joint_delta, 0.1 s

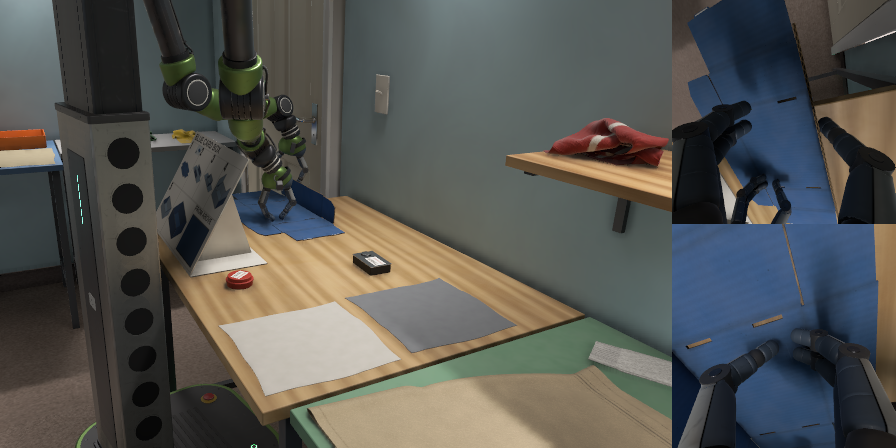R joints -56 18 50 -43 -66 -84, 403 135 17, 0 1 -100, -93 38 0, 13, tips 0 -14 142, 12 16 144, -12 17 144. L joints 10 10 74 19 -64 132, 535 294 79, -18 13 -98, 83 -51 -22, 74, tips 0 47 146, 12 -44 147, -12 -44 147. Torso joints 782. Base. Camera -481 -1243 537, 60 74 -32, 78 -62 3

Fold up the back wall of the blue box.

R501505479494509511508t500495502i500503502m500502502 L515478525517493486498t500497500i500500500m500500500 B500500500
